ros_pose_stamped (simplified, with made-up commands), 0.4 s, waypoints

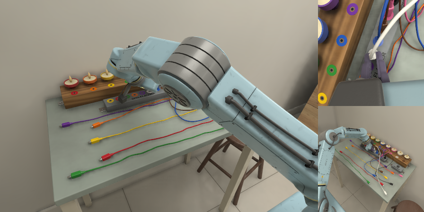R 702 148 838, 32 -56 -77, -86 -50 1, 11. Base. Camera 91 419 1244, 71 -38 -60, -45 -89 2
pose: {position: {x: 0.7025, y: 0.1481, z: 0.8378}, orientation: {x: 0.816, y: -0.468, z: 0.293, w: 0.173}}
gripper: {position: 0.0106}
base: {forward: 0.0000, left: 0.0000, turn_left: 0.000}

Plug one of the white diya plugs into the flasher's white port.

pose: {position: {x: 0.7026, y: 0.1492, z: 0.8380}, orientation: {x: 0.816, y: -0.468, z: 0.293, w: 0.173}}
gripper: {position: 0.0258}
base: {forward: -0.0002, left: 0.0000, turn_left: 0.000}
